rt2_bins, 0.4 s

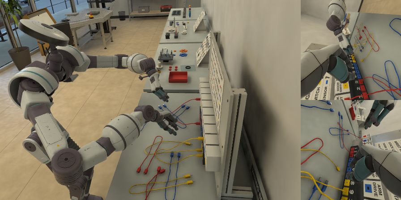R 772 -86 984, 63 -9 -77, 20 98 5, 9, tips 21 37 154, 23 79 155, 9 54 92. L 709 133 1068, 65 -4 -76, -1 100 -6, 9, tips 21 -37 153, 23 -78 155, 9 -54 93. Base. Camera 836 -1181 1830, -15 85 -50, 99 14 -6

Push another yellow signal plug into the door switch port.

0 173 151 92 128 128 118 237 128 128 128 128 128 128 128 128 128 111 169 135 129 129 126 238 128 128 128 128 128 128 128 128 128 128 128 128
